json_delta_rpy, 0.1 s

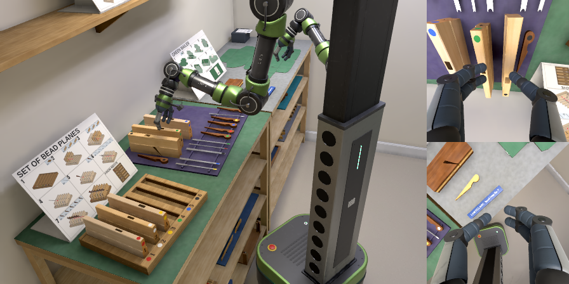R 503 -270 219, 34 -6 -94, -18 -98 0, 22, tips 0 -20 146, 12 19 147, -12 19 147. L 466 492 157, 24 9 -97, -47 88 -4, 38, tips 0 28 146, 12 -27 146, -12 -27 146. Base. Camera -811 1113 972, 69 -47 -55, -61 -79 -8

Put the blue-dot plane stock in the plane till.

{"right": {"position": {"x": 0.1, "y": -0.4, "z": -0.1}}, "left": {"position": {"x": 16.6, "y": -18.5, "z": 1.1}, "rotation": {"roll": -0.1, "pitch": 0.4, "yaw": 0.2}}}
